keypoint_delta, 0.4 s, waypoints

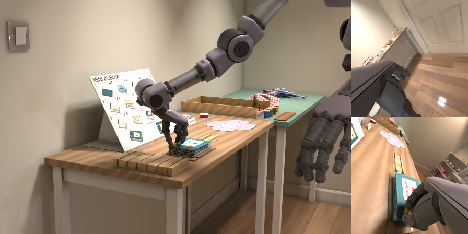R -1 391 1556, 4 100 3, 85 -5 53, 8, tips 14 34 124, 21 58 125, 5 57 124, -12 43 55, -28 40 50. L 241 200 665, 0 100 0, 88 0 48, 96, tips 15 12 123, 26 -105 124, 5 -106 125, -16 -106 122, -40 -102 103. Base. Camera 439, 0 19 98, 100 -1 0

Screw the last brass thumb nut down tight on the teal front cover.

R501500500497501498505500503t500498499i500502500m500502500r500500500l500500500 L500500500 B500500500
